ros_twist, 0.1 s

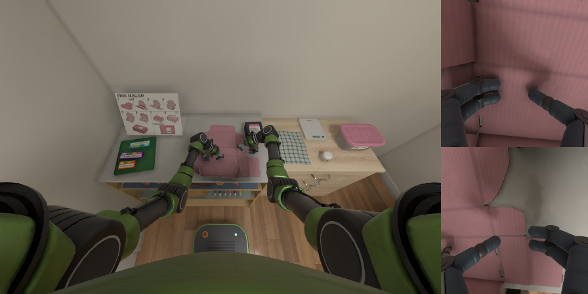R 615 -169 898, 4 17 -99, -7 -98 -17, 40, tips 0 -29 129, 12 28 130, -12 28 130. L 571 53 864, 0 1 -100, -3 -100 -1, 40, tips 0 29 129, 12 -28 130, -12 -28 130. Base. Head 0 57. Camera 99 1 1753, 54 0 -84, 0 -100 0

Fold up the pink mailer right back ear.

right_twist: {linear: {x: 0.002, y: 0.002, z: -0.005}, angular: {x: 0.00, y: 0.00, z: 0.00}}
right_gripper: {position: 0.041}
right_thumb: {thumb_x: 0.000, thumb_y: 0.000, thumb_z: 0.000}
right_index: {index_x: 0.000, index_y: 0.000, index_z: 0.000}
right_middle: {middle_x: 0.000, middle_y: 0.000, middle_z: 0.000}
left_twist: {linear: {x: 0.000, y: 0.000, z: 0.000}, angular: {x: 0.00, y: 0.00, z: 0.00}}
left_gripper: {position: 0.055}
left_thumb: {thumb_x: 0.000, thumb_y: 0.000, thumb_z: 0.000}
left_index: {index_x: 0.000, index_y: 0.000, index_z: 0.000}
left_middle: {middle_x: 0.000, middle_y: 0.000, middle_z: 0.000}
cmd_vel: {linear: {x: 0.000, y: 0.000}, angular: {z: 0.00}}
head: {pan: 0.00, tilt: 0.00}
